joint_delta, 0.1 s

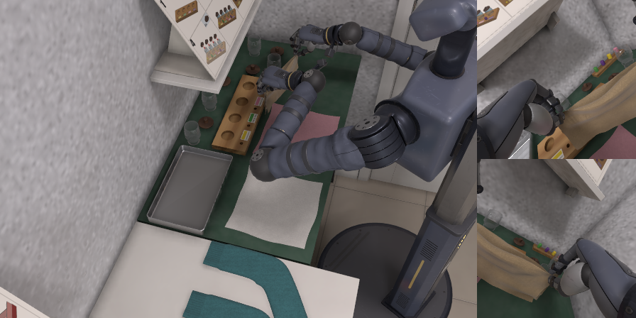R joints 27 29 -31 109 16 -57 27, 619 -139 168, 42 12 -90, 87 24 43, 2, tips 14 33 124, 21 46 124, 4 55 124, -13 48 122, -28 49 109. L joints 50 24 -72 111 -6 -92 78, 574 62 166, 43 7 -90, -89 -14 -43, 0, tips 17 -40 122, 21 -55 124, 4 -47 125, -13 -47 122, -28 -49 109. Torso joints 757. Base. Camera -275 964 1372, 46 -41 -79, -71 -71 -5

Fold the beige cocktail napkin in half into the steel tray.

R501499499500498499500498t502509498i499494498m500500500r500500500l500500500 L499503501502500502500500t498498500i500500500m500502499r500500500l501499500 B500500565
